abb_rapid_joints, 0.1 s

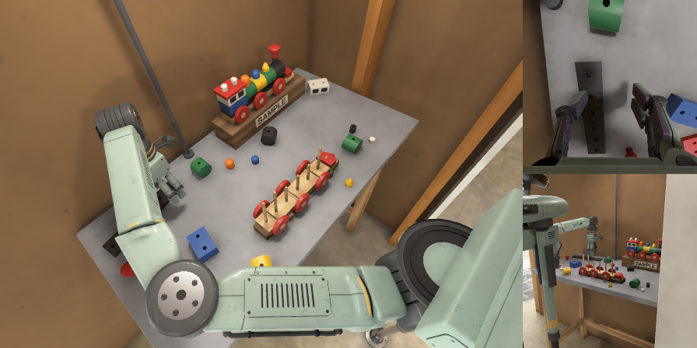R joints -54 100 84 77 81 98 58, 802 148 66, -1 -1 -100, -99 -14 1, 72. Torso joints 613. Base. Camera 303 227 667, 46 -38 -81, -72 -69 -9
MoveAbsJ [-53.5,100.1,84.3,76.6,80.8,98.0,57.7], vmax, fine, tool0;
g_MoveTo 71.5;
Set_torso [612.6];
Set_base [0.0,0.0,0.0];

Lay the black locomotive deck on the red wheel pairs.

MoveAbsJ [-51.6,99.1,85.9,68.1,83.0,96.8,63.9], vmax, fine, tool0;
Set_base [-0.1,0.1,0.0];
